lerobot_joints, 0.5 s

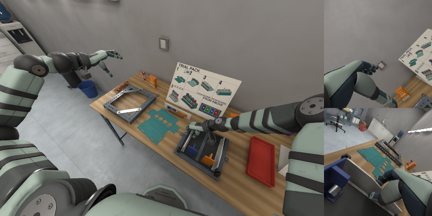R joints 122 14 10 106 -25 -11 -62, 458 -74 52, -14 11 -98, 43 90 4, 17, tips 12 24 104, 20 55 105, 5 54 105, -8 34 54. L joints 100 80 110 96 45 -14 -84, 564 355 371, 51 -33 -79, -74 31 -60, 81, tips 13 10 103, 18 -89 104, 3 -89 105, -11 -90 102. Torso joints 765. Base. Camera 131 20 635, 64 15 -75, 23 -97 0
{"right_j1.pos": 122.4, "right_j2.pos": 13.8, "right_j3.pos": 10.3, "right_j4.pos": 106.0, "right_j5.pos": -24.8, "right_j6.pos": -10.6, "right_j7.pos": -62.2, "right_grip.pos": 22, "right_thumb_x.pos": 12.5, "right_thumb_y.pos": 24.3, "right_thumb_z.pos": 104.0, "right_index_x.pos": 19.8, "right_index_y.pos": 54.5, "right_index_z.pos": 105.2, "right_middle_x.pos": 5.0, "right_middle_y.pos": 54.2, "right_middle_z.pos": 104.6, "right_ring_x.pos": -8.2, "right_ring_y.pos": 33.6, "right_ring_z.pos": 53.5, "left_j1.pos": 99.7, "left_j2.pos": 79.8, "left_j3.pos": 110.5, "left_j4.pos": 95.6, "left_j5.pos": 44.9, "left_j6.pos": -13.7, "left_j7.pos": -84.4, "left_grip.pos": 100, "left_thumb_x.pos": 12.6, "left_thumb_y.pos": 10.3, "left_thumb_z.pos": 103.3, "left_index_x.pos": 17.7, "left_index_y.pos": -89.0, "left_index_z.pos": 104.3, "left_middle_x.pos": 3.4, "left_middle_y.pos": -89.5, "left_middle_z.pos": 105.3, "left_ring_x.pos": -10.5, "left_ring_y.pos": -90.1, "left_ring_z.pos": 102.1, "t1.pos": 765.1, "forward.pos": 0.0, "left.pos": 0.0, "turn_left.pos": 0.0}

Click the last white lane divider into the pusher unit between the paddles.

{"right_j1.pos": 134.6, "right_j2.pos": 14.7, "right_j3.pos": 10.4, "right_j4.pos": 110.0, "right_j5.pos": -23.5, "right_j6.pos": -16.9, "right_j7.pos": -56.9, "right_grip.pos": 31, "right_thumb_x.pos": 12.4, "right_thumb_y.pos": 20.0, "right_thumb_z.pos": 104.0, "right_index_x.pos": 19.9, "right_index_y.pos": 59.1, "right_index_z.pos": 105.2, "right_middle_x.pos": 5.0, "right_middle_y.pos": 58.9, "right_middle_z.pos": 104.6, "right_ring_x.pos": -8.3, "right_ring_y.pos": 33.9, "right_ring_z.pos": 55.7, "left_j1.pos": 99.7, "left_j2.pos": 79.8, "left_j3.pos": 110.5, "left_j4.pos": 95.5, "left_j5.pos": 44.9, "left_j6.pos": -13.7, "left_j7.pos": -84.4, "left_grip.pos": 100, "left_thumb_x.pos": 12.6, "left_thumb_y.pos": 10.3, "left_thumb_z.pos": 103.3, "left_index_x.pos": 17.7, "left_index_y.pos": -89.0, "left_index_z.pos": 104.3, "left_middle_x.pos": 3.4, "left_middle_y.pos": -89.5, "left_middle_z.pos": 105.3, "left_ring_x.pos": -10.5, "left_ring_y.pos": -90.1, "left_ring_z.pos": 102.1, "t1.pos": 765.1, "forward.pos": -0.1, "left.pos": -0.1, "turn_left.pos": 0.0}
